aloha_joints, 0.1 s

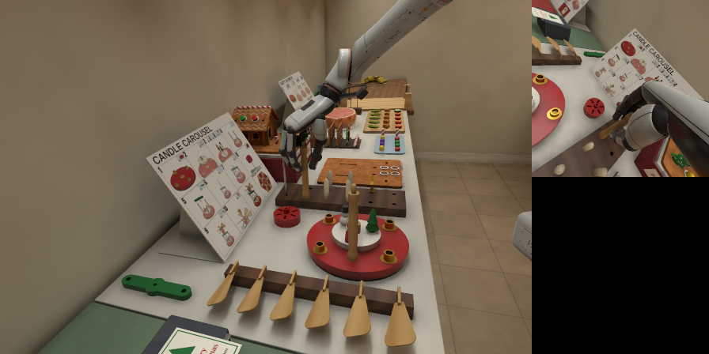R joints 56 36 88 34 58 -112, 533 -454 135, 3 1 -100, 99 17 3, 20, tips 21 46 177, 34 88 178, 9 88 178, -14 57 94, -30 56 84. Torso joints 536. Base. Camera 624 395 485, 3 -91 -41, -100 1 -10
[0.979, 0.627, 1.541, 0.587, 1.010, -1.956, 0.15, 0.021, 0.046, 0.177, 0.034, 0.088, 0.178, 0.009, 0.088, 0.178, -0.014, 0.057, 0.094, -0.030, 0.056, 0.084, 0.536, 0.000, 0.000, 0.000]

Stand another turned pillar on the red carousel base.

[0.978, 0.627, 1.541, 0.587, 1.010, -1.956, 0.08, 0.021, 0.052, 0.177, 0.034, 0.082, 0.178, 0.009, 0.082, 0.178, -0.014, 0.057, 0.093, -0.030, 0.056, 0.084, 0.536, 0.000, 0.000, 0.000]
